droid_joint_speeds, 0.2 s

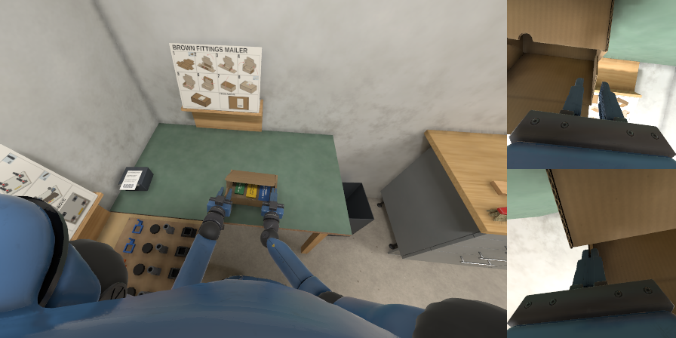R joints -39 0 65 -112 -43 123, 541 -26 114, 100 -1 -8, 1 100 1, 2. L joints -5 -21 101 -19 -11 16, 496 192 141, 94 -2 -35, 5 100 6, 29. Torso joints 800. Base. Head 8 55. Camera 102 10 915, 57 8 -82, 14 -99 0

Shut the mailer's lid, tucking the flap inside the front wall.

[0.00, 0.01, -0.01, 0.00, 0.00, 0.00, 1.00, 0.10, -0.09, 0.23, 1.20, -0.21, -1.41, 0.70, 0.000, 0.000, 0.000, 0.00, 0.00, 0.00]
